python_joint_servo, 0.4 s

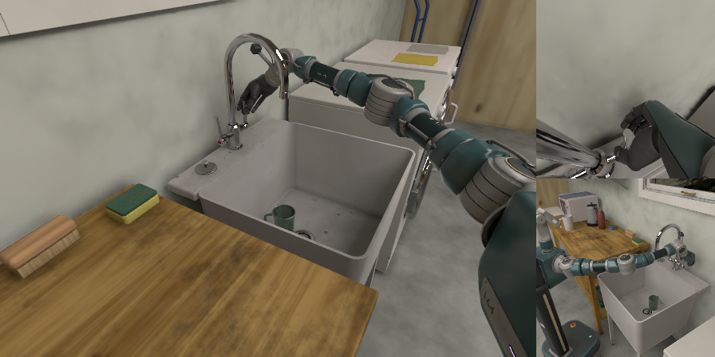R joints 106 68 -99 35 -79 56 -137, 613 -677 404, 49 40 -77, 44 -88 -17, 32, tips 15 23 124, 21 70 125, 4 70 125, -13 71 122, -27 73 109. Torso joints 507. Camera 383 300 812, 13 -81 -57, -99 -14 -2
arm.servo_j([1.855, 1.179, -1.727, 0.612, -1.377, 0.980, -2.386])
arm.gripper.move(0.032)
arm.move_thumb(0.015, 0.023, 0.124)
arm.move_index(0.021, 0.070, 0.125)
arm.move_middle(0.004, 0.070, 0.125)
arm.move_ring(-0.013, 0.071, 0.122)
arm.move_little(-0.027, 0.073, 0.109)
torso.move(0.507)

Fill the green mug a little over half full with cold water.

arm.servo_j([1.855, 1.182, -1.728, 0.619, -1.379, 0.979, -2.382])
arm.gripper.move(0.023)
arm.move_thumb(0.015, 0.027, 0.124)
arm.move_index(0.021, 0.065, 0.125)
arm.move_middle(0.004, 0.065, 0.125)
arm.move_ring(-0.013, 0.064, 0.122)
arm.move_little(-0.028, 0.067, 0.109)
